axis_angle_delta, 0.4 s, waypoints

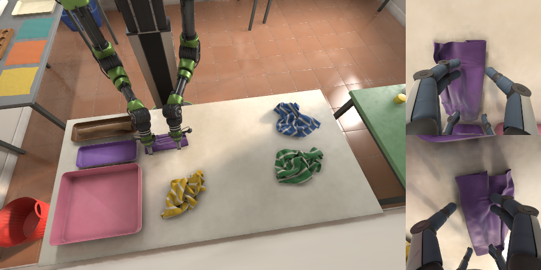R 492 -69 31, 0 0 -100, -100 -1 0, 62, tips 0 -40 145, 12 39 147, -12 39 147. L 485 86 31, 0 1 -100, 100 1 0, 45, tips 0 32 146, 12 -31 147, -12 -31 146. Base. Camera 960 175 1057, -44 5 -90, 14 99 -1

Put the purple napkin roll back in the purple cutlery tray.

right position: 0.1 0.0 -1.2; gripper: 6.2; thumb: 0.0 0.0 0.0; index: 0.0 0.0 0.0; middle: 0.0 0.0 0.0
left position: 0.0 0.1 -1.2; gripper: 4.6; thumb: 0.0 0.0 0.0; index: 0.0 0.0 -0.1; middle: 0.0 0.0 0.0
base: 0.0 0.0 0.0
